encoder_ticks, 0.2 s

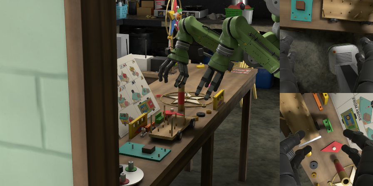R joints -10 -18 57 82 57 -128 93, 506 -78 180, 26 23 -94, 82 -56 9, 74, tips 18 -49 147, 18 41 147, -18 41 147, -18 -41 147. L joints -1 -55 52 131 128 138 -149, 325 192 224, 37 -1 -93, -14 -99 -5, 126, tips 18 74 147, 18 -74 147, -18 -74 147, -18 74 147. Torso joints 774. Base. Camera 191 1838 677, 22 -94 -27, -97 -23 -1
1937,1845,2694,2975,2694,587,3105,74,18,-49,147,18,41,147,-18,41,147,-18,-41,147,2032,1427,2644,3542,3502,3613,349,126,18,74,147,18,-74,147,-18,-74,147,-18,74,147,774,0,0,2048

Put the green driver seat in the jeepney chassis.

1909,1958,2623,2875,2637,611,3020,56,18,-40,147,18,29,147,-18,29,147,-18,-29,147,2033,1428,2643,3542,3503,3612,349,126,18,74,147,18,-74,147,-18,-74,147,-18,74,147,774,0,0,2048
